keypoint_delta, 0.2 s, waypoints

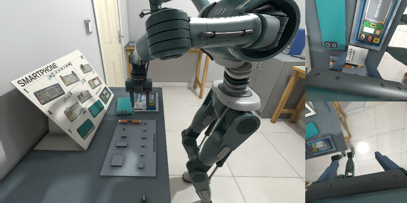R 18 148 1005, 0 100 0, 3 0 100, 110. L -56 367 604, 1 100 0, 100 -1 -2, 55. Base. Camera 1280, 0 50 86, 100 0 0

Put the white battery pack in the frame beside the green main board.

R500501500501499500501500500 L511500553496500502505500502
